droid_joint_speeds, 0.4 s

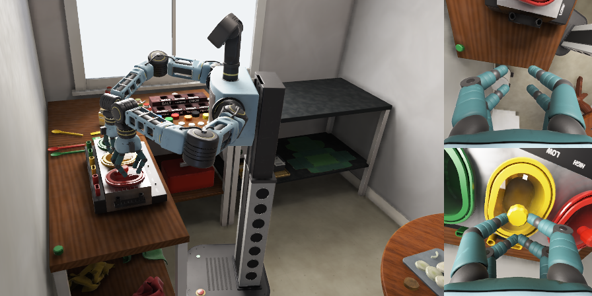R joints 100 15 -115 77 -75 69 114, 524 -52 158, 1 1 -100, -56 83 0, 23, tips 20 -20 129, 19 20 130, -19 4 125, -19 -5 125. L joints 112 69 -103 116 -80 93 -108, 418 281 278, -1 0 -100, -90 -43 1, 31, tips 18 23 131, 19 -24 131, -19 -23 131, -19 23 131. Torso joints 752. Base. Camera 258 1417 1013, -12 -86 -49, -99 10 6

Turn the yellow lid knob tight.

[0.06, 0.03, -0.08, 0.03, 0.05, -0.03, 1.31, 0.92, 0.000, 0.000, 0.000, 0.000, 0.000, 0.000, 0.000, 0.000, 0.000, 0.000, 0.000, 0.000, 0.00, 0.00, 0.00, 0.00, 0.00, 0.00, -0.01, 0.72, 0.000, 0.000, 0.000, 0.000, 0.000, 0.000, 0.000, 0.000, 0.000, 0.000, 0.000, 0.000, 0.000, 0.000, 0.000, 0.000]
